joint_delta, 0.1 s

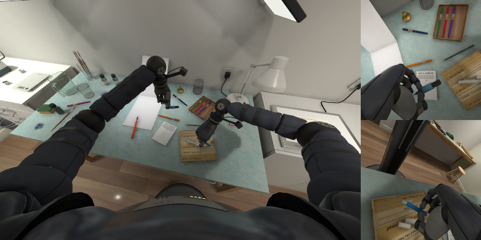R joints 57 41 -83 94 104 -75 -94, 395 -129 91, -1 3 -100, -74 67 3, 0, tips 17 37 105, 19 58 107, 7 45 63, -10 43 56, -22 42 51. L joints 60 19 -55 87 59 -106 58, 515 60 225, -57 -9 -81, -81 -3 58, 0, tips 17 -36 106, 19 -56 108, 6 -45 63, -10 -43 56, -21 -39 52. Torso joints 749. Base. Head 0 55. Camera 122 0 699, 57 0 -82, 0 -100 0

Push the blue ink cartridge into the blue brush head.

R486544527543496592630500t501505498i500495497m500500500r500500500l500500500 L500500500501500500500500t501495498i501506497m500500500r500501500l501500500 B500500500
